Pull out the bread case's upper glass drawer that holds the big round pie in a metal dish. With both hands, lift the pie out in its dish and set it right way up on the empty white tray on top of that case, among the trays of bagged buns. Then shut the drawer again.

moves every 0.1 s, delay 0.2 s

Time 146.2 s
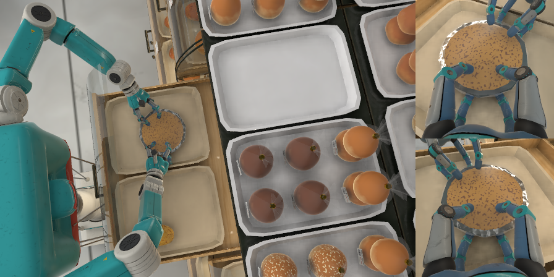C579 R462818301504562578569555453053t500467623i533500623m500533623r468500623e462723220 L453817334544568442473448419053t500533623i533500623m500467623r467500623e371748393

Rt500505500i495500500m500490501r504500500 Lt500490500m500505500r505500500
Rt500505500i495500500r504500500 Lt500495500m500505500r505500500
Rt500505500i495500500m500495500r505500500 Lt500500499m500502500r505500500
Rt500501500i499500500m500498499r501500500 Lt500497499i498500499r502500499
Rt500510496i483500494m500482493r515500495 Lt500486495i483500495m500517494r516500494
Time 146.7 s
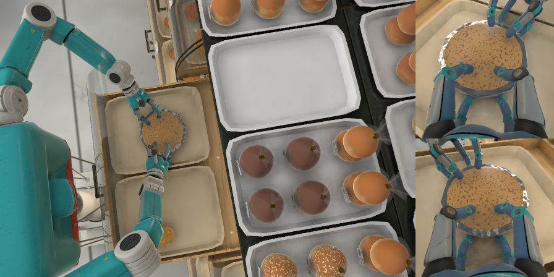C579 R462818301504562579569555453044t500472623i530500624m500529624r470500623e463723220 L452816333544568442473448419047t500530624i533500623m500470624r471500623e371748393

Rt500520490i469500484m500467483r529500485 Lt500476490i469500486m500531485r529500485
Rt500527485i460500475m500459474r538500476 Lm500531485r529500485
Rt500524487i463500477 Li473500488m500532483r531500484
Rt500521489i466500480m500459473r538500476 Lt500480491m500534481r532500482
Ri468501482m500460475 Lm499535480r533500481
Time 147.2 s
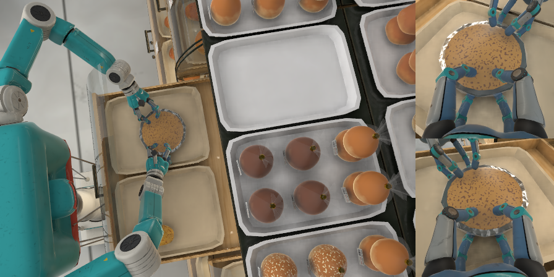C579 R462817301504561579569556454037t500478620i525500621m500528624r472500623e463724219 L452816334545567441473448419040t500524622i526500620m500471623r473500623e370748393

Rt500518491i470501483r537501476 Lt500481490i476499489m499536478r535499479
Ri470501484m499460474r537501477 Lt500480490i475499488m499537477r536499478
Rt500517492i470501484m499460474r538501476 L500500500i474499488m499538476r536499477
R499499502i471502485m499460474r538502476 L500499500t500479489i473499487m498539475r537499475
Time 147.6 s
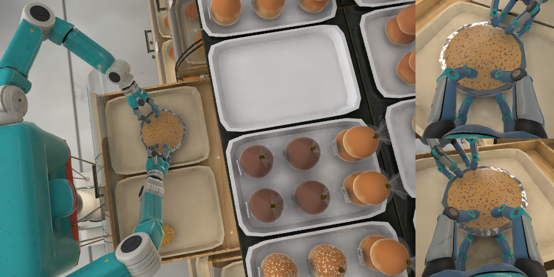C579 R462817301504560580569557454035t500480620i523500620m500528624r472500623e463724218 L452816334545567441472447420038t500523621i525500620m500471623r473500623e370748393

R499496502i471502484m499460474r538502475 L500496499t500479489i472498486m498540474r538499474
R499491502i471502485m499460474r538502475 L500491499i472498486m498540474r538498474
R499484503i471503484m498460473r539502474 L502485500502501501500i474498487m498538475r538498474
R500479504498500499500i473503485m498460473r539503474 L504479501i476498488m497539475r538498475
R503474507498501499500i473503486m498460473r538503475 L508474503503502501500i476497489m497539475r537498475
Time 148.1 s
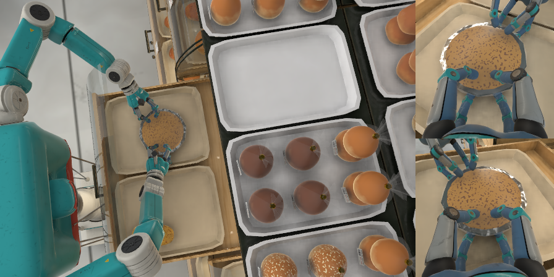C579 R462815301504560580568557454035t500480620i522500620m500529624r472500623e464721218 L452814334545567441473447420038t500522620i522500619m500471623r473500623e370746394

R506470509498501499500i473504486m498459473r538503475 L512471506503503501500i476497489m497539475r537497475
R508468511498501499500i473504486m497459473r538504475 L514469508502504500500t499480490i476497489m496539475r537497475
R510466512498502499500t500516492i473504486m497459472r539504473 L516467509502504500500t499480490i477496489m496539474r538497474
R511464513498502499500i474504486m497459472r539504473 L517465510503504500500i477496489m496539474r538497473
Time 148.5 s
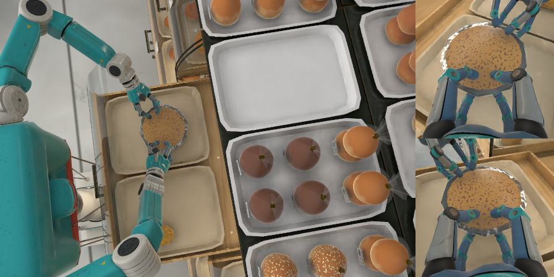C579 R465805303506560580566557452035t500480620i522500620m500528624r472500623e463712218 L456803336543567439471447420038t500522620i522500619m500471623r473500623e371741395

R512463513498501499500t499516493i474505486m497459472r538504474 L519465510503503500500t499481491i477496490m496539474r538497473
R513465513498501499500i474505487m497459472r539504474 L519467510503503500500t499481491i478496490m496539474r538497473
R513467513498501499500t499515493i474505487m497459472r539504473 L518469510503503500500t499481491i478496490m495539474r538496474
R509475511i474505487m497459472r539504472 L513476507t499481491i478495490m495539473r538496473
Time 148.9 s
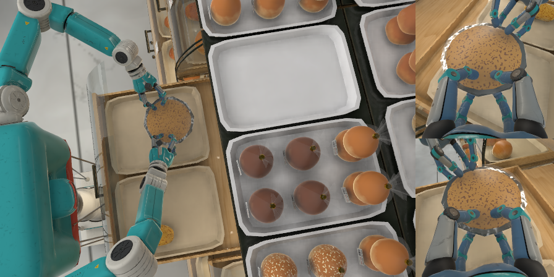C579 R471791307509560579564558449035t500480620i522500620m500528624r472500623e462702217 L464789341541566437468446422038t500522620i522500620m500471623r473500623e375736396

R505482508t499515493i475505487m496459471r539504472 L509484504i479495491m495539474r538496473
R501489505t499515493i475506487m496459471r539505472 L505491501503501500500t499482492i479495491m495539474r538496473
Ri475506488m496459472r539505473 Li479495491m495539473r538496473
Rt499514493i475506488m496459471r539505472 L500498498t499482492i480495491m495539473r538496473
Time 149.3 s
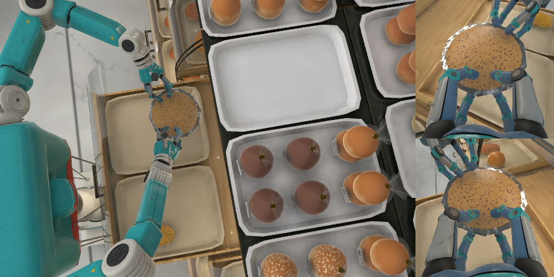C579 R476783310511560579563558448035t500480620i522500620m500528624r472500623e462700217 L469781344540566436466446423038t500522620i522500620m500471623r473500623e378735396

R497497502t499514494i476506488m496459471r539505472 Lt499482492i480495492m494539473r538496473
Rt499514494i476506489m496459471r539505472 Lt499482492i480494492m494539473r538496472
R497493502t499513494i476507489m496459471r539505472e495490506 L500494498t499483492i481494492m494539473r538495472e503495500
R497485502t499513494i476507489m496459471r539505472e496483506 L500486498t499483493i481494493m494540473r538495473e503491499
R497477502497499498500t499513494i477507489m496459471r540505471e498477503 L500478498t499483493i482494493m494540473r538495473e502487498
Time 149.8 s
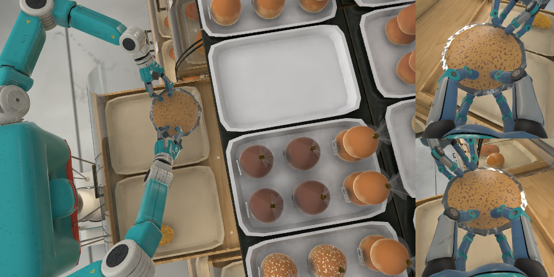C579 R476782310511560579563558448035t500480620i522500620m500528624r472500623e462698217 L469781344539566436466446423038t500522620i522500620m500471623r473500623e378734396

R497471502t499513494i477507489m495459470r540506470e498474501 L500473498t499483493i482494493m494540472r538495472e502483499
R497472502t499513495i477507490m495459471r539506472e497474502 L500473497t499483493i482493494m494540473r538495473e502483499
R497475502t499512495i478508490m495459470r539506472e497475503 L500476498t499484493i483493494m493540472r538495473e503483499
R497476502t499512495i478508490m495459470r539506472e497476504 L499478498t499484493i483493494m493540472r538495473e503482499
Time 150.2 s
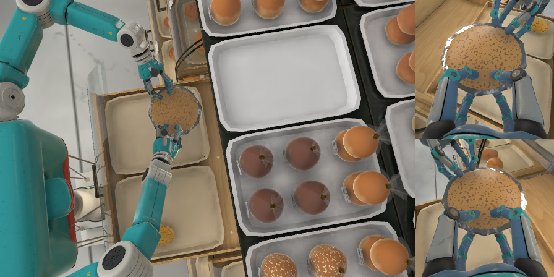C579 R476773310511560579563557448035t500480620i522500620m500528624r472500623e462689216 L469771344540566436466446423037t500522621i522500620m500471623r473500623e377729395

R497478502t499512495i478508490m495459470r540506470e497477505 L499479498t499484493i483493494m493540472r538495472e503483499
R497480502t499512495i478508490m495459470r540506470e497479505 L500481498t499484493i484493494m493540472r538494472e503484498
R497485502t499511496i479508491m495459470r540506470e498483505 L500486498t499484494i484492495m493540472r538494472e503488498
Rt499511496i479509491m495459470r539507471e497491506 Lt499485494i484492495m493540472r538494472e503495498
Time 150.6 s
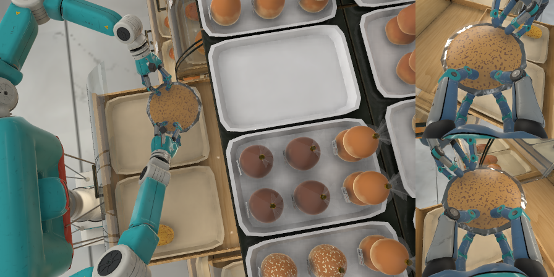C579 R476764310511560579563557448035t500480620i522500620m500528624r472500623e462681216 L469762344540566436466446423037t500522621i522500620m500471623r473500623e377722395

Rt499511496i479509491m495459469r540507470 Lt499485494i485492495m492540472r538494472
Rt499511496i480509491m494459469r540507470 Lt499485494i485492495m492540472r538494472
Rt499510496i480509491m494459469r540507469 Lt499485494i486492495m492540471r538494471
Rt499510496i480509492m494459469r540507470 Lt499486494i486491495m492540471r538494471
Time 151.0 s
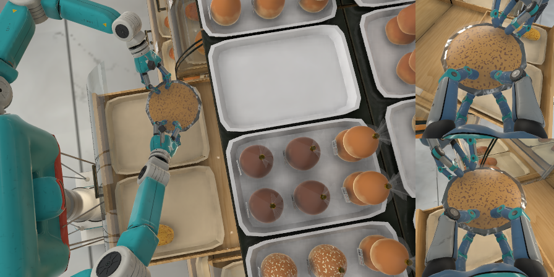C579 R476762311511560579563557448035t500480620i522500620m500528624r472500623e463680216 L469760344540566436466446423037t500522621i522500620m500471623r473500623e377722394

R497495502t499510496i480510492m494459469r539507470 L499496497t499486494i486491495m492540471r538494471
R497489502t499510496i481510492m494459469r539507470 L500491497t499486495i487491496m492540471r538493472
R497481501498499499500t499509497i481510492m494459469r539507470e491479506 L501483497t498486494i487491496m492540471r538493471
R498470500498500499500t499509497i481510493m494459469r539508471e487468505 L502471496504502501500t498486494i487491496m492540471r538493471
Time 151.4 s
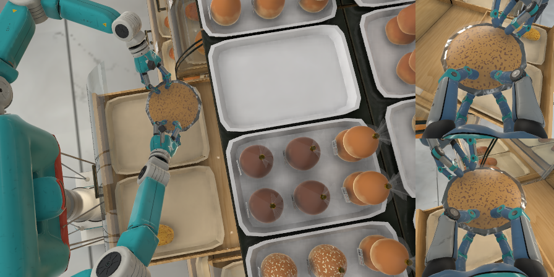C579 R476761310511560579563557448035t500480620i522500620m500528624r472500623e462679215 L469759344540566436466446423038t500522621i522500620m500471623r473500623e377721394

R498461499t499509497i481510493m494459469r540507470e485463502 L503462495t498486495i487490496m492540471r538493471
R498455499497500498500t500519488i470500481m500460474r536500477 L504457494504502500500t498487495i487490496m492540471r538493471
R498454499497501499500 L504456494t498487495i487490496m492540471r538493472
R498452499 L504454495504502500500t498487495i487490496m492540471r538492472
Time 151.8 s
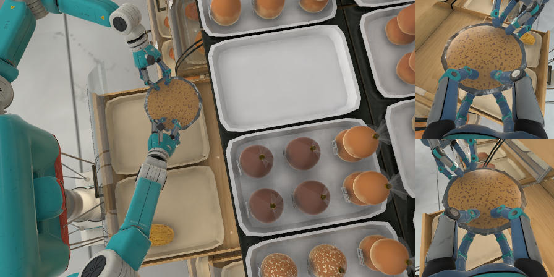C579 R477747309513560579562557446035t500479621i522500621m500528624r473500623e458665215 L470745343538566436465446424037t500522621i522500620m500471623r473500623e380715395

R499452499498500499500 L505454495504502500500t498487495i487490496m492540471r538492471
R502452499498501498500t500518490i471500482 L507455495t498487495i487491496m492540471r539492470
R506454499 L511458495504502500500t498487495i487491496m492540471r538492471
R511457500497501499500t500517491i473500484r537500477 L516460497t498487495i487490496m492540470r538492472
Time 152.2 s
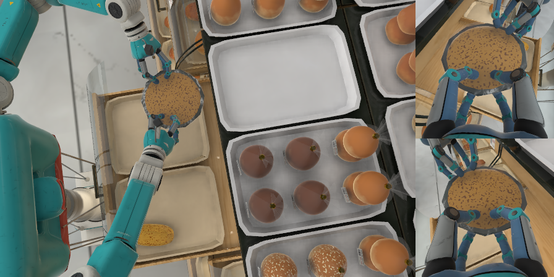C579 R478728308516560578560557444035t500481619i520500619m500529624r473500623e453653209 L473726342537566435463446424037t500522621i522500620m500471623r474500623e385709395

R518460501498502498500e502495489 L523464497504501500500t498487495i487490496m492540471r538492471
R524467502498502498500e506503492 L529470498504501499500t498487495i487490496m492540471r538492471
R528475503498502498500 L533478499504501499500t498487495i487490495m492540470r538492471
R532484505498502498500 L538488501504501499500t498487495i487490495m492540470r538492471
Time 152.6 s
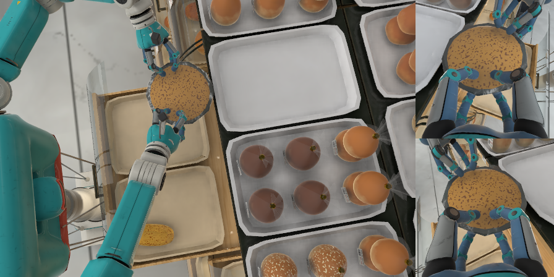C579 R487713307519560577559556442035t500481619i520500619m500529624r473500623e454651203 L482711342536566434461447425037t500522621i522500621m500471623r474500623e398704392

R536491506498503498500 L541495502505501499500t498487495i487490495m492540470r538492471
R537495506498503498500 L543499502t498486495i487490495m492540470r539492470
R537496505498503498500 L542500501505500499500t498486495i487490495m492540470r539492469
R534499505497503498500 L538503500505500498500t498486495i487490495m492540470r539492470
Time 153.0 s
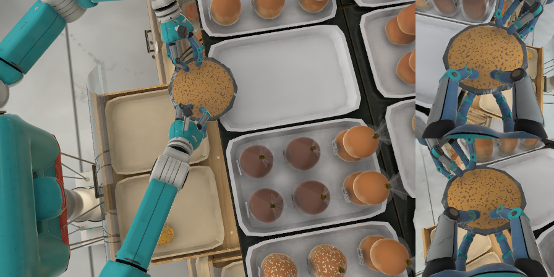C579 R503710309523560576557555439035t500481619i520500619m500529624r473500623e460661204 L499708344536566434459448426037t500522621i522500621m500472623r474500622e414702383

R530502505497503498500t500516492i474501485m499459473r537501477 L534506500t498486495i487490495m492540470r538492470
R527504505498502498500 L530509500t498486495i487490495m492540470r538492470
R524506505498502498500i475501485m499459472r537501476 L528510499505500499500t500477487i472500482m500537477r535500478
R522507505i475501485m499459472r537501476 L525511498
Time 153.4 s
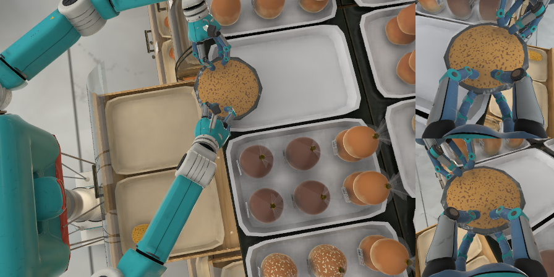C579 R518712310527561575555554436034t500481619i519500619m500529624r473500623e463672210 L515710345536565434458448426037t500523621i522500620m500473623r475500622e427699371

R517506504498502499500i475501486m499459472r537501476 L519511498505500499500
R509506503i476502486m499459472r537501476 L512511498t500478488i478500488m500538476
R503505503i477502487m499459472r537502476 L506510497505500499500i482500491
R500505502i477502487m498459471r537502476 L503510497
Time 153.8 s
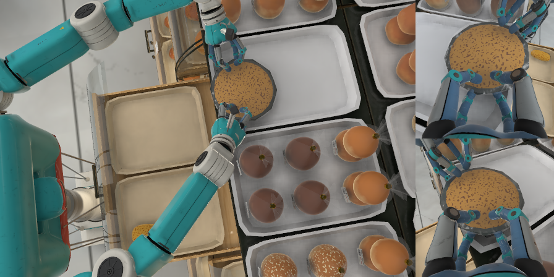C579 R526717311529561574554553435034t500481619i518500619m500529624r473500623e462682217 L523716346537566434457449425036t500520619i513500614m500471624r474500623e435696361

R499503502i477502487m498459471r537502476 L502509497
R498500502i478502488m498459472r537502476 L501507497
R498501502t500514493i478502488m498460473r536502476 L501506496
Rt500515492i476500486m500461475r535500478 Li486500493r536500476
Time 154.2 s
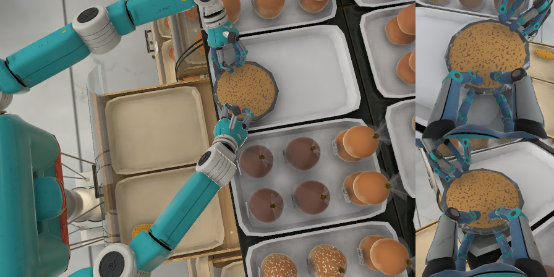C579 R527719311529561574555552435031t500483619i517500619m500528624r473500623e462684218 L524719346538566435458450425037t500520619i512500614m500470624r473500623e436697360

hold
Rt500514492i477500486m500462476r535500479
hold
Rt500513493i478500487m500464477r534500480 Lt500481491i487500494m500538476r535500477
Rt500506497i487500494m500473486r525500488 L501503496t500490496i496500500m500528485r525500486
R497500503t500495503i502500502m500490496r509500497 L501502496t500503502i511500507m500510496r507500497
R497499503t500489504i510500504m500500499r499500500 L501501496t500511504i519500509m500499499r496500500
R497499502t500487505i512500505m500500499 L501499496t500513505i522500510m500498499r495500500
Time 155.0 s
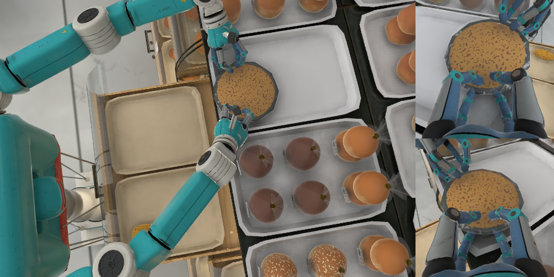C579 R527719311530561573555552434032t500483619i518500619m500528624r472500623e462685219 L524719346538566435458449425037t500520619i512500614m500470624r473500623e436697360

R497497501500500500500i513500505 L500496497t500514505i519500506m500499498r495500499
R496495499t500497501i507500502m500500499r499500500 L499493500t500510502i507500501
R495492496i501500500m500500499 L496491503t500506501i501500499r499500499
R494489493t500501500 L494490505t500502500i498500499m500501499
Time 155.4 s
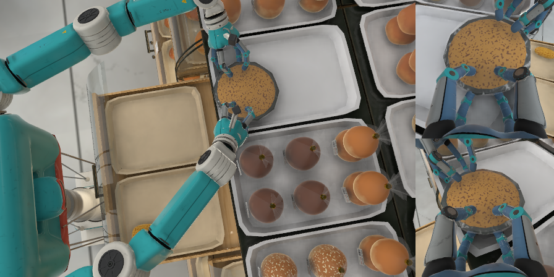C579 R527719311529562573555552434045t500471623i529500624m500529624r472500623e462683218 L525719346537568437457452424054t500533624i533500624m500466624r468500623e436696360

R493486489 L491488507t500493498i492500498m500507498r506500499
R489485486500501500500m500498499 L487486509500499500500t500485496i484500495m500516496r515500496
R481483483500503500500i499500500 L478486509500497500500t500479493i475500490m500524491r524500491
R472483480500504500500r501500500 L468484508500496499500t500502501i505500502m500496502r496500502
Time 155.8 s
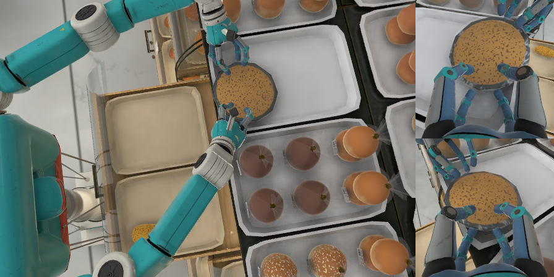C579 R525715308530561573554552434045t500471623i529500623m500530623r471500623e464676210 L522715348538568437457453423050t500533623i529500622m500470622r470500622e433695364

R462483478500505500500m500500501 L458484506499496499500r488500504
R456484476500506500500 L452483504499495500500
R456485474500507500500 L450483502500495500500
R458486475499507501500 L453484502500495500500
